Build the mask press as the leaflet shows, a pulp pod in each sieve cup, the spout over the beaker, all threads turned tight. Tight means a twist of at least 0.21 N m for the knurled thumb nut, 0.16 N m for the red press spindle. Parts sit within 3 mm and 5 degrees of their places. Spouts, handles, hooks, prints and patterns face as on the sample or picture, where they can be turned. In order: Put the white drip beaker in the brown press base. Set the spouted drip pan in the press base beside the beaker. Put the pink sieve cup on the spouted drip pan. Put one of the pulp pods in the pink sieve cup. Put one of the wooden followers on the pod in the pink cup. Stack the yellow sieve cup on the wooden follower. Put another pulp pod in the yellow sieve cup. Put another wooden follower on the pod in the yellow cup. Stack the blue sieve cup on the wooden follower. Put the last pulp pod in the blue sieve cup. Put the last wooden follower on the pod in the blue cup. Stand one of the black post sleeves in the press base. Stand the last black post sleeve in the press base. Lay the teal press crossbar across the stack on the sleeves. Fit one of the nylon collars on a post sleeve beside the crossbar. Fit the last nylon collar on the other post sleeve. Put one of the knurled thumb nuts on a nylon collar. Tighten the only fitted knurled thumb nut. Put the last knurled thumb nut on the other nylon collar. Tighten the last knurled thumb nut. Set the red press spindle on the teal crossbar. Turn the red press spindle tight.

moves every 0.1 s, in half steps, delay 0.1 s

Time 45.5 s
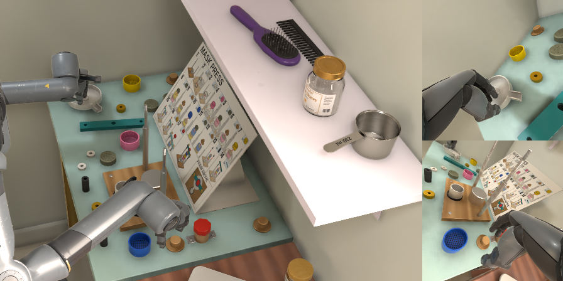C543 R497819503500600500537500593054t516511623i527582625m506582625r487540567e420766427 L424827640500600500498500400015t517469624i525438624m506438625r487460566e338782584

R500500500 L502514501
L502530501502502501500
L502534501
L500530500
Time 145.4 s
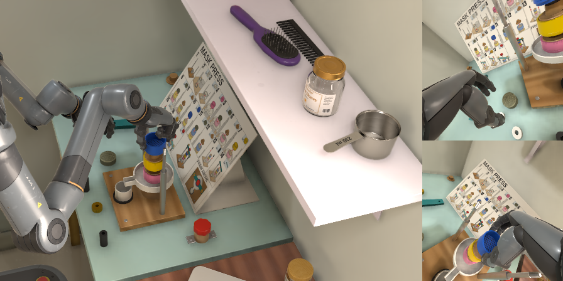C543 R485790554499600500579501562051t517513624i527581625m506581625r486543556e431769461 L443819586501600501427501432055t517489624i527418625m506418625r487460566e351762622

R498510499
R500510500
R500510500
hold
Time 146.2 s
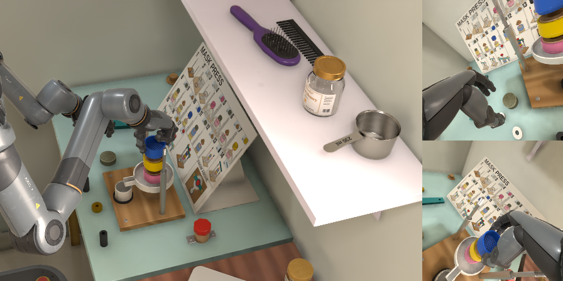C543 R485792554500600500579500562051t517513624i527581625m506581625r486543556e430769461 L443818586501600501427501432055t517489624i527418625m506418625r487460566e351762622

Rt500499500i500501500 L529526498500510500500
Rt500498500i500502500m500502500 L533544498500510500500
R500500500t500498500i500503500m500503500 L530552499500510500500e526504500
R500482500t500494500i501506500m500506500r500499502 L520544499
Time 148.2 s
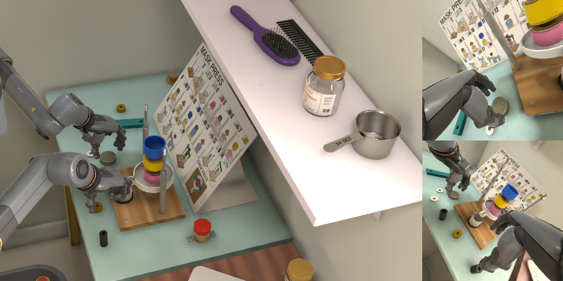C543 R457812518500600500573500568068t516504624i527589625m506589625r487540567e396755426 L451830586501600500422501438055t517489624i527418625m506418625r487460566e358764621

R484538476
R492520488
hold
hold
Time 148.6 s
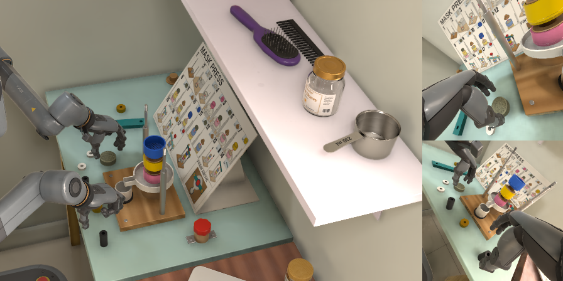C543 R454819514500600500573500569068t516504624i527589625m506589625r487540567e391752423 L451830586501600500422501438055t517489624i527418625m506418625r487460566e358764621

hold
L500508500
L500518500
L500524500
L500524500
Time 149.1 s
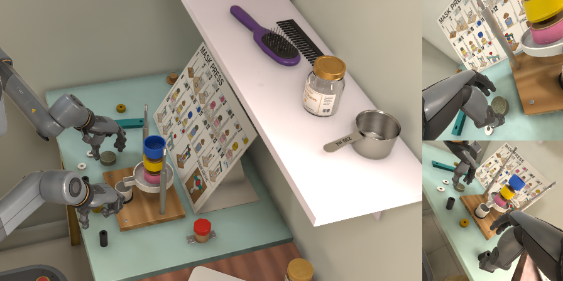C543 R454819514500600500573500569068t516504624i527589625m506589625r487540567e390752423 L451832586501600500422501438055t517489624i527418625m506418625r487460566e358764621

L500522500
L500518500
L500510500
hold
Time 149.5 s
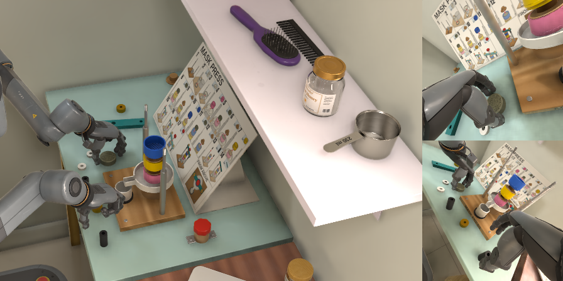C543 R454819514500600499573500569068t516504624i527589625m506589625r487540567e390752423 L451836586500600500422501438055t517489624i527418625m506418625r487460566e358765619

hold
Lt500498500i500503500m500503500
Lt500496500i500505500m500505500
Lm500505500
Lt500496500i500505500m500505500
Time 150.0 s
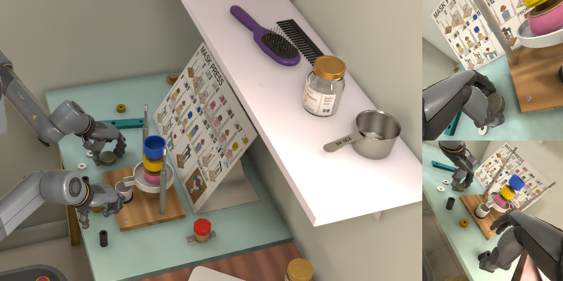C543 R454819514500600500573500569068t516504624i527589625m506589625r487540567e390752423 L451837586501600500422501438049t517487624i526421625m506421625r487460566e358765619

Lt500496500i499506500m500505500
Lt500496500i499506500m500505500
Lt500500499i499506500m500501500
Lt500496499i500502499m500501499
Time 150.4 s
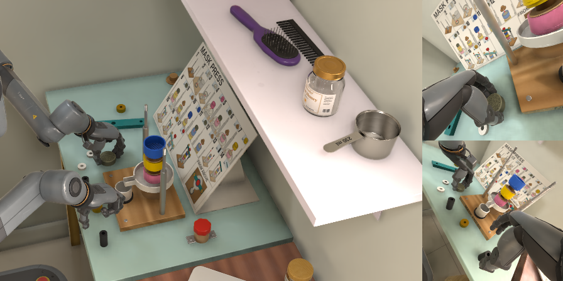C543 R454819514500600500573500569068t516504624i527589625m506589625r487540567e390752423 L451837586501600500422501438042t517485624i526426625m506426625r487460566e358765619

Lt500493499m500502499r500500497
hold
Li500503500m500503500r500500497
Lr500500497
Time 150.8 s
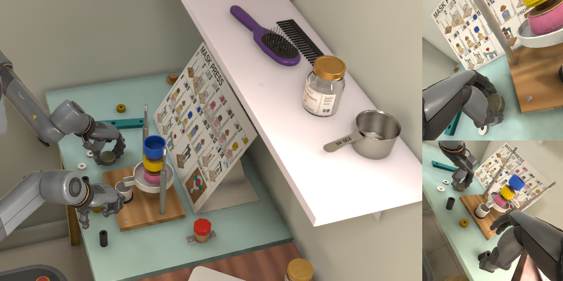C543 R454819514500600499573500569068t516504624i527589625m506589625r487540567e390752423 L451837586501600500422501438042t517484624i526426624m506425624r487460564e358765619

Lr500500497
hold
L500498500
L500482500m500503499r500499499
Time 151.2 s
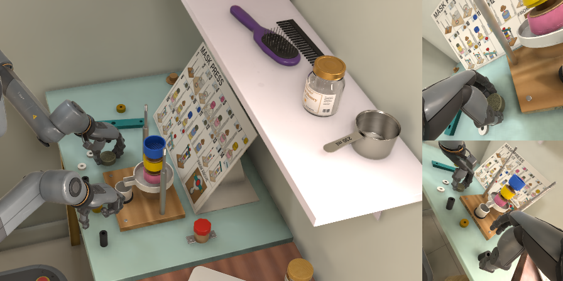C543 R454819514500600499573500569068t516504624i527589625m506589625r487540567e390752423 L451837586501600500422501438042t517484624i526426625m506426625r487460561e358765619

L501464498e502492512
L505442483500504500500
L511424468500510500500
L513414456502512501500
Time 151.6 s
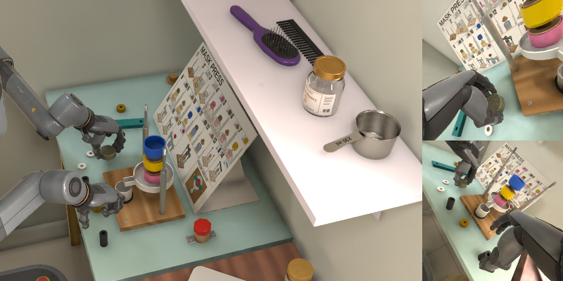C543 R454819514500600499573500569068t516504624i527589625m506589625r487540567e390752423 L451827584501600500420501440042t517484624i526426625m506426625r487459560e358764621

L516412450502512501500e530508495
L517412447500512500500e538510491
L516412448499514502500e542510487
L518410449499514502500e546512482
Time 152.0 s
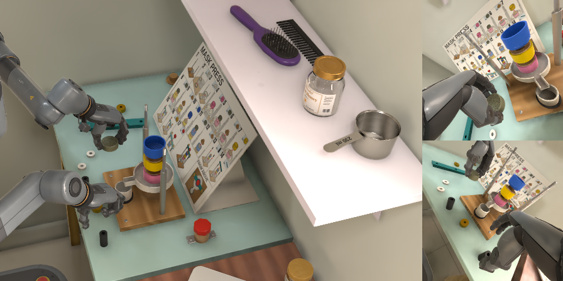C543 R454819514500600500573500569068t516504624i527589625m506589625r487540567e390752423 L455808573501600501415501447042t517484624i526426625m506426625r487459560e364765620

L518412449500512500500e554512478
L524416451500512500500
L533426455500514500500
L549440464500514500500
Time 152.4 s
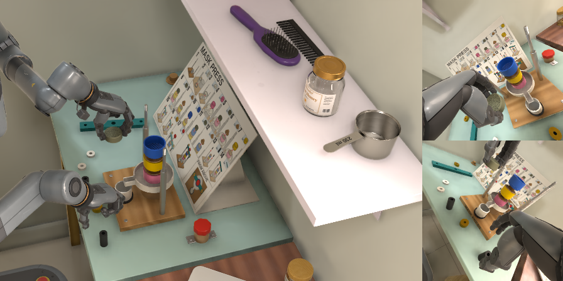C543 R454819514500600499573500569068t516504624i527589625m506589625r487540567e390752423 L458792563501600501411501455042t517484624i526426625m506426625r487459560e375768615

L565454472500512500500
L582466479500512500500
L591478482498510499500e574482482
L578490488498508499500
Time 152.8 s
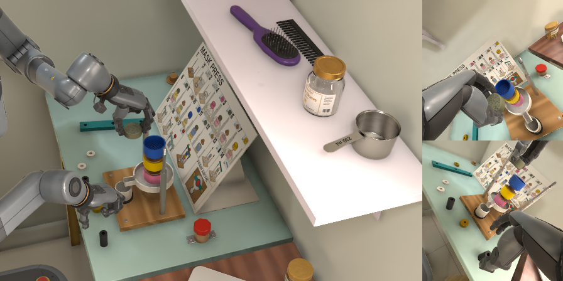C543 R454819514500600499573500569068t516504624i527589625m506589625r487540567e390752423 L474781556501600501407501464042t517484624i526426625m506426625r487459560e391767609

L557500493500508500500
L534508496t502494499
L516512498
L504518500
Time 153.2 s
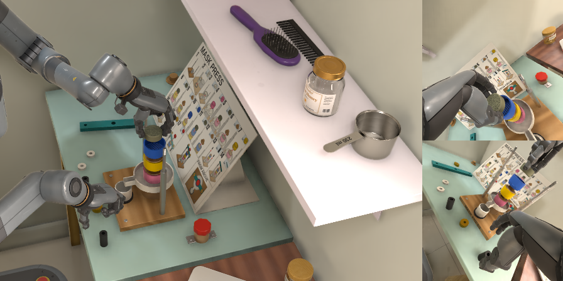C543 R454819514500600499573500569068t516504624i527589625m506589625r487540567e390752423 L485781555500600501405500468042t517484624i526426625m506426625r487459560e400764607

L502520501
L500514500
hold
Lt499494500
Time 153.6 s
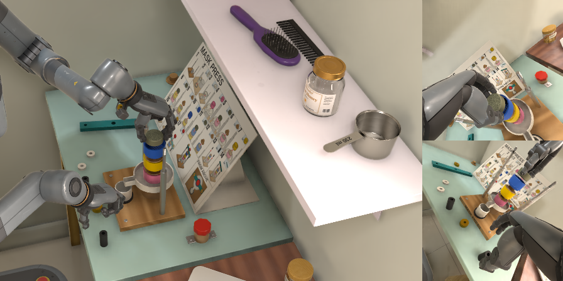C543 R454819514500600500573500569068t516504624i527589625m506589625r487540567e390752423 L486784555500600501405501468042t518484623i526426625m506426625r487459560e400764607

hold
hold
L501504503
L501510503
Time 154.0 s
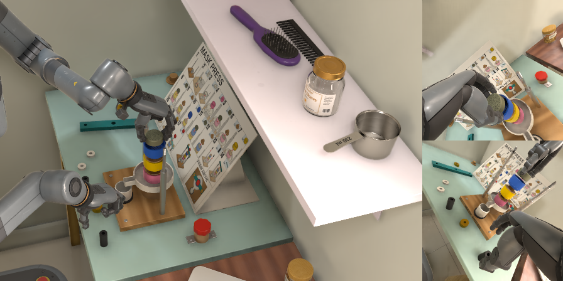C543 R454819514500600500573500569068t516504624i527589625m506589625r487540567e390752423 L486784555501600501405501468042t517484624i526426625m506426625r487459560e399764607

L502512501
L500510500
L500508500
L500508500
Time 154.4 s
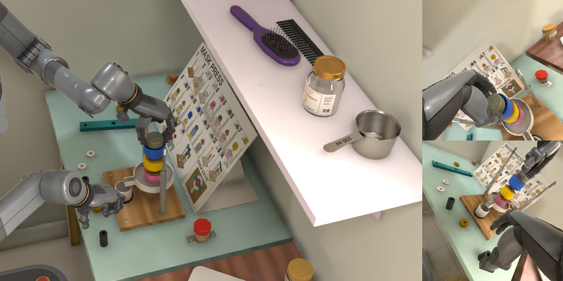C543 R454819514500600499573500569068t516504624i527589625m506589625r487540567e390752423 L486787555500600501405501468042t517484624i526426625m506426625r487459560e399765607

hold
L500502500
hold
hold
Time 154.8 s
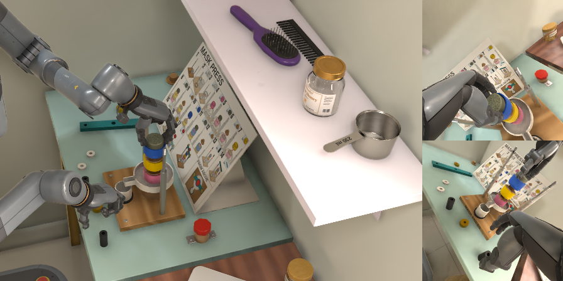C543 R454819514500600499573500569068t516504624i527589625m506589625r487540567e390752423 L486788555501600501405501468042t517484624i526426625m506426625r487459560e398765607

L498500499501500503500t501496499i500502499
Lt500499500i500501500m500501500
Lt500501500i500499500m500499500
Lt500501500i500498500m500498500
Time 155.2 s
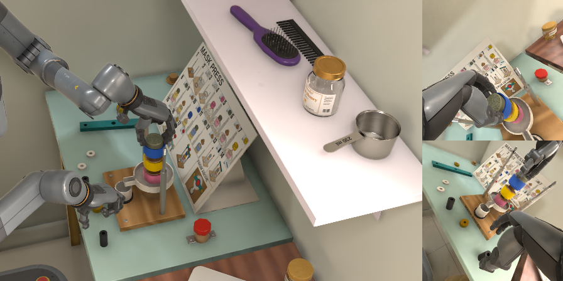C543 R454819514500600499573500569068t516504624i527589625m506589625r487540567e390752423 L486788555499600502405500468043t517485624i526426625m506426625r487459560e399765606

Lt500502500i500498500m500498500
Lt500502500i500497500m500497500
Lt500505500i501493500m500494500r500500501
Lt500503500m500494500r500501504
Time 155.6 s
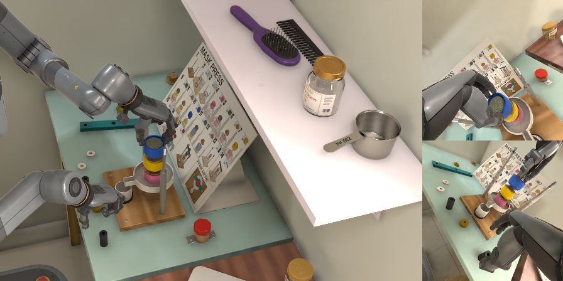C543 R454819514500600500573500569068t516504624i527589625m506589625r487540567e390752423 L486788555499600502405500468047t517487624i526423625m506423625r487459560e399765606

Lr500501505
Lr500501505
L500496500
L500480500t500499500r500500502
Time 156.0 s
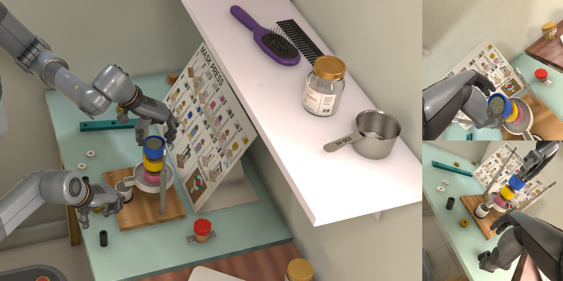C543 R454819514500600500573500569068t516504624i527589625m506589625r487540567e390752423 L486788555499600502405500468055t517489624i527418625m506418625r487460565e399765606

L500456500
L502426501499500497500e526488500
L501406503e535482499
L500400511e538480498
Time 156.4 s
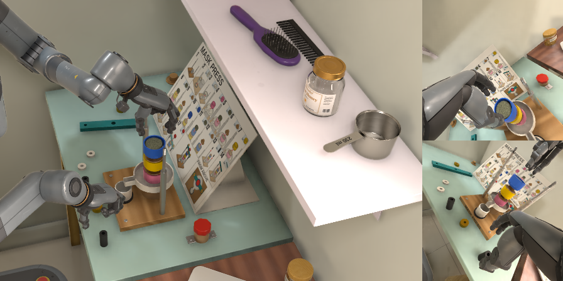C543 R454819514500600500573500569068t516504624i527589625m506589625r487540567e390752423 L486779555500600501405501468055t517489624i527418625m506418625r487460566e402763606

L498406521
L498418538
L497432555
L497450577500500500500
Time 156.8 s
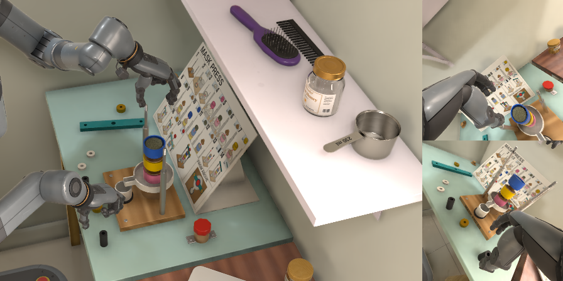C543 R454819514500600500573500569068t516504624i527589625m506589625r487540567e390752423 L486757561501600501405501468054t517488624i527418625m506418625r487460566e408759606

L497464594
L495472605
L495478610e467492551
L497482609e466490549
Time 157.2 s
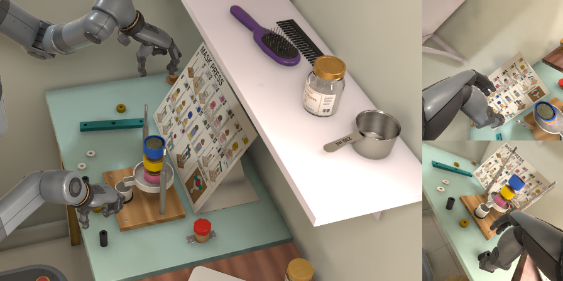C543 R454819514500600500573500569068t516504624i527589625m506589625r487540567e390752423 L485750578501600500405501468054t517488624i527418625m506418625r487460566e405758614

L498486607e464492542
L500496603
L501510600
L505524597
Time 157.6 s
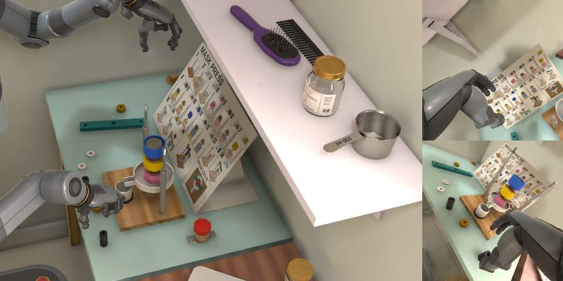C543 R454819514500600500573500569068t516504624i527589625m506589625r487540567e391752423 L485747604501600500405501468054t517488624i527418625m506418625r487460566e397756623

L509536592
L510550588
L514562583
L516572579
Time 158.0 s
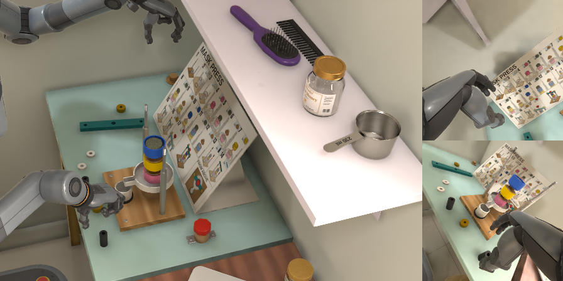C543 R454819514500600500573500569068t516504624i527589625m506589625r487540567e390752423 L487756624501600500405501468054t517488624i527418625m506418625r487460566e389756627

L516578578
L516580578
L516580578
L516582578
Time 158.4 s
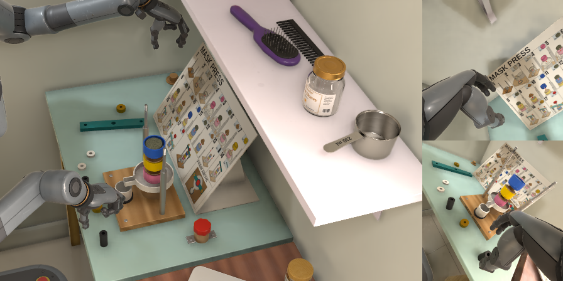C543 R454819514500600500573500569068t516504624i527589625m506589625r487540567e390752423 L490772641501600500405501468054t517488624i527418625m506418625r487460566e383757629

L516580578
L517580576
L517580576
L518580574
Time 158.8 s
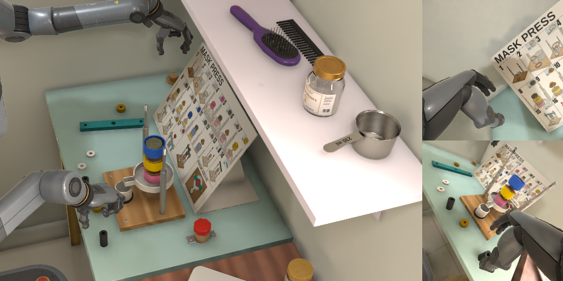C543 R454819514500600500573500569068t516504624i527589625m506589625r487540567e390752423 L494789658501600501405501468054t517488624i527418625m506418625r487460566e383757629

L517582571
L517586561
L513592548
L509594532
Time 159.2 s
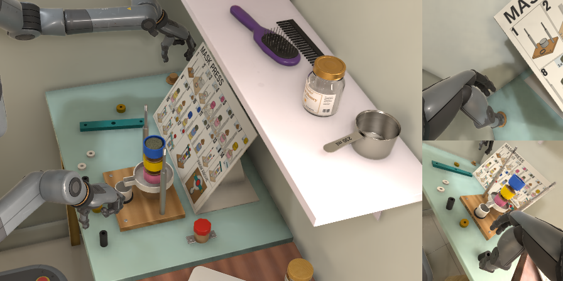C543 R454819514500600499573500569068t516504624i527589625m506589625r487540567e390752423 L497807673501600500405501468054t517488624i527418625m506418625r487460566e390754629

L506592517
L505576504
L503554497
L503528497
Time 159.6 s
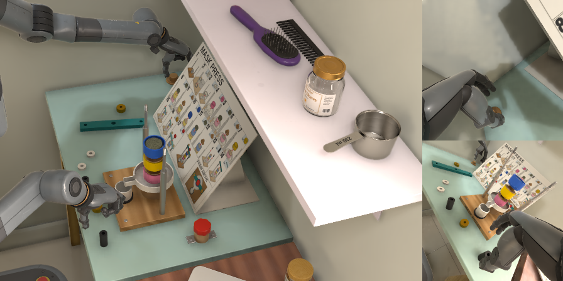C543 R454819514500600499573500569068t516504624i527589625m506589625r487540567e390752423 L498823677501600501405501467054t517488624i527418625m506418625r487460566e399753626

hold
L500500500500502500500
hold
L500498500500500500500
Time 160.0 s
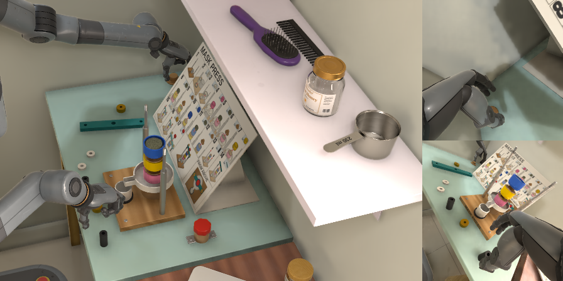C543 R454819514500600500573500569068t516504624i527589625m506589625r487540567e390752423 L498827677501600501405502468054t517488624i527418625m506418625r487460566e401753625

hold
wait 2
Lt500495500i500505500m500505500
hold
Lm500505500
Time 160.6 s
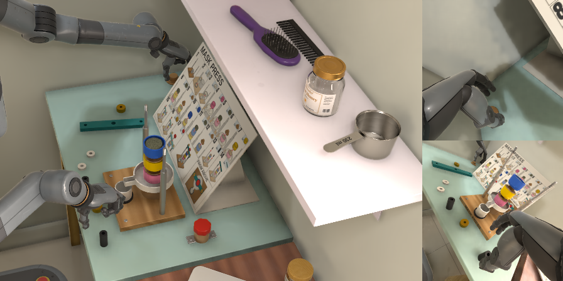C543 R454819514500600499573500569068t516504624i527589625m506589625r487540567e390752423 L498827676501600501405502468053t517488624i527418625m506418625r487460566e401753625

Lt500496500i500505500m500505500
Lt500496500
Li500502500m500502500
Lt500499500i500502500m500501500
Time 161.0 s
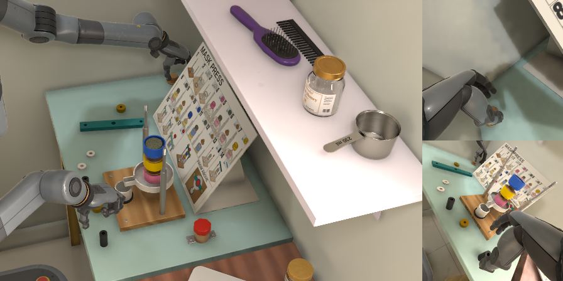C543 R454819514500600499573500569068t516504624i527589625m506589625r487540567e390752423 L498827676501600501405502468041t517482624i526425625m506425625r487460566e401753625

Lt500498500i500502500m500502500
L499500502504500501500t500499500i500501500m500501500
L498502506507500503500
L497504507515500506500
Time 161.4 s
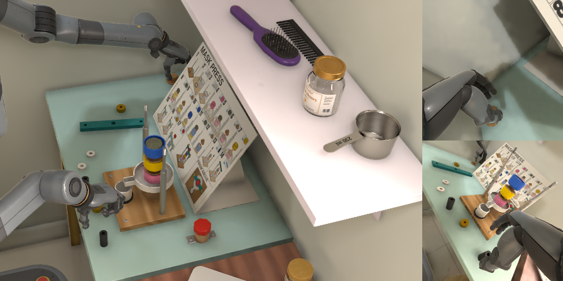C543 R454819514500600499573500569068t516504624i527589625m506589625r487540567e390752423 L498827677501600503405501468037t517480624i526427625m506427625r487460566e401753625

L495504513523500507500
L494506515529500509500
L493506517532500511500
L493506517532500511500
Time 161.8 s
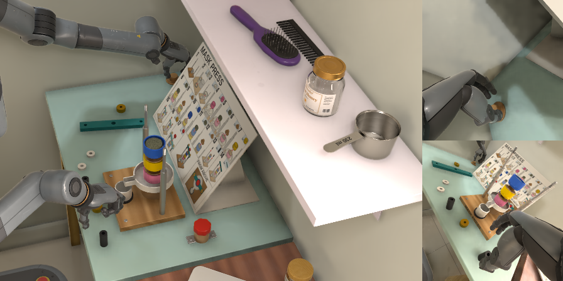C543 R454819514500600499573500569068t516504624i527589625m506589625r487540567e390752423 L496828680495598520405501468037t517480624i526427625m506427625r487460566e401754623

L493508517532500511500
L496508516529500509500
L497506512523500507500
L497512507516500504500
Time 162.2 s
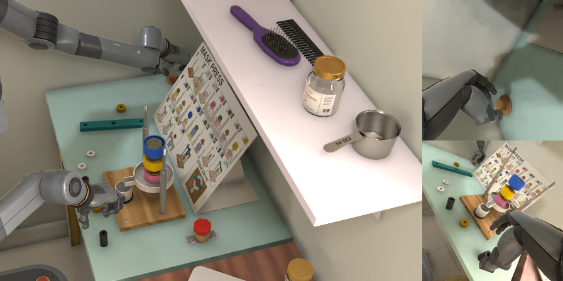C543 R454819514500600499573500569068t516504624i527589625m506589625r487540567e390752423 L495829684487591540405501468037t517480624i526427625m506427625r487460566e403755621

L499520504
L500526500502500501500
L500528500
L500520500
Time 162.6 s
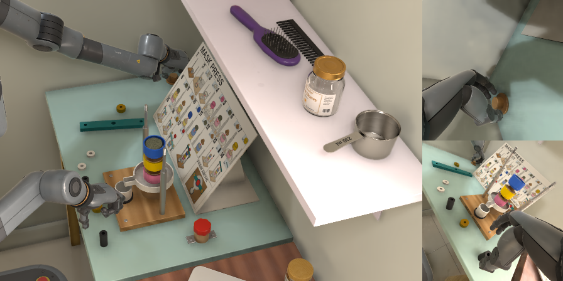C543 R454819514500600499573500569068t516504624i527589625m506589625r487540567e390752423 L495834685486588545405501468037t517480624i526427625m506427625r487460566e407754618

L501510498
L500502500
hold
hold
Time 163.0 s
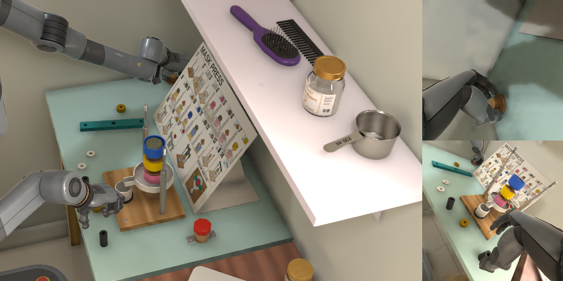C543 R454819514500600500573500569068t516504624i527589625m506589625r487540567e390752423 L495835685486588545405501468037t517480624i526427625m506427625r487460566e410753616

Lt500495500i499505500m500505500
hold
Lt500495500i499506500m500505500
Lt500500499i500501500m500505500
Lt500498500i500502500m500501500
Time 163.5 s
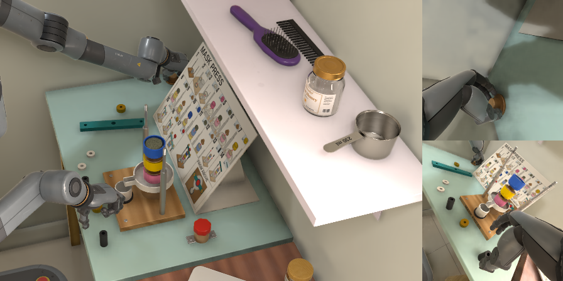C543 R454819514500600500573500569068t516504624i527589625m506589625r487540567e390752423 L495835685486588545405501468031t517477624i526429625m506431625r487460566e410753616

Lt501492498i500505499m500502499r500500499
L498500495r500500498
L499496487t501492498i500506498m500502499r500500497
L498492471
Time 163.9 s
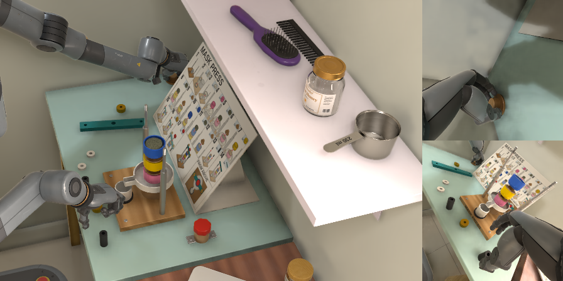C543 R454819514500600500573500569068t516504624i527589625m506589625r487540567e390752423 L495835685486588545405501468027t517475623i526430625m506434624r487460566e409754616

L499494454i500504499m500503499r500500498
L500496446t500495499r500499498
L501498444m500504499r500500497
L501502455i500501500r500500497
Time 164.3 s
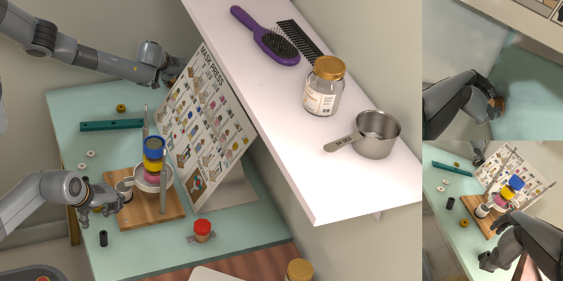C543 R454819514500600499573500569068t516504624i527589625m506589625r487540567e391752423 L495834676486588545405501469022t517472623i525435624m506433624r487459563e401759616

L502506473r500500497
L503508488i500501500r500499497
Lt500493499i500502500m500505498
Lt500495500r500499498
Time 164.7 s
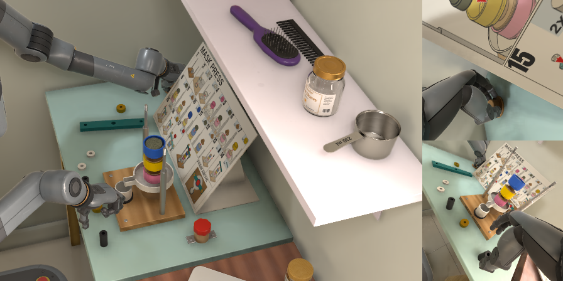C543 R454819514500600500573500569068t516504624i527589625m506589625r487540567e391752423 L495835670486588545405501468021t517472622i525435624m506434624r487459559e399761614

Lt500498500i500501500m500502499r500499498
Lt501497500i500501500
Lt501499500i500500501m500499501r500499500
Lt500504501i500496501m500495502r500501504
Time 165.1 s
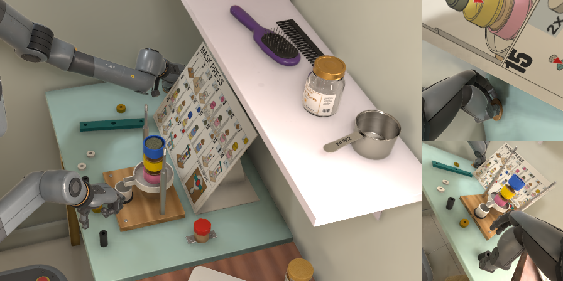C543 R454819514500600500573500569068t516504624i527589625m506589625r487540567e390752423 L495835669486588545405501469014t517467622i525437624m506438623r486458557e399761614

Lt500511501i501491501m500491502r500500507
Lt500513501i501490500m500490501r500502509
Lt500511501
hold
